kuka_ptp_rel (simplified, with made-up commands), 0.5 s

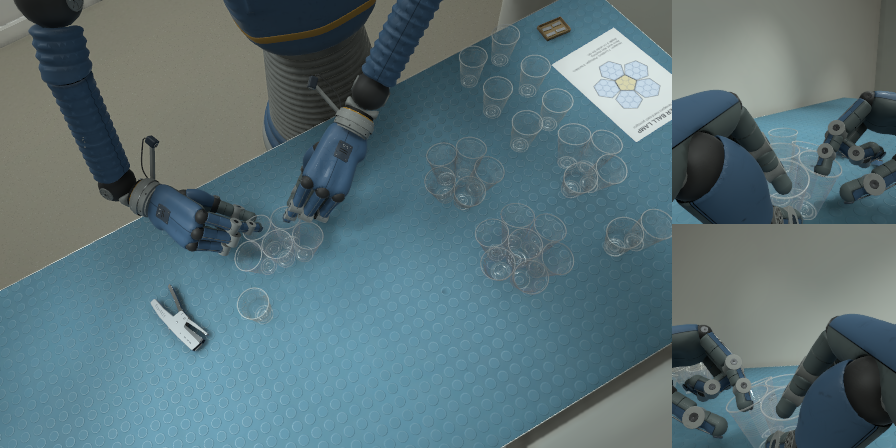R joints 110 27 -11 88 -79 77 62, 724 -344 82, 20 78 -59, 87 14 47, 8, tips 26 50 198, 29 99 200, 11 70 119, -19 65 106. L joints 105 0 38 88 -31 32 11, 729 -239 86, 9 -66 -74, -86 33 -40, 7, tips 26 -51 198, 29 -99 200, 11 -70 119, -18 -65 106. Torso joints 227. Camera 1301 -192 1134, -43 3 -90, 32 94 -12

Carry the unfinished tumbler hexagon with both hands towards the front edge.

R: GRIP(0.1)
R: SET_thumb({thumb_x -0.1, thumb_y 4.3, thumb_z 0.0})
R: SET_index({index_x 0.1, index_y -6.0, index_z 0.0})
L: GRIP(0.0)
L: SET_thumb({thumb_x -0.1, thumb_y -4.7, thumb_z 0.0})
L: SET_index({index_x 0.5, index_y 4.8, index_z 0.0})
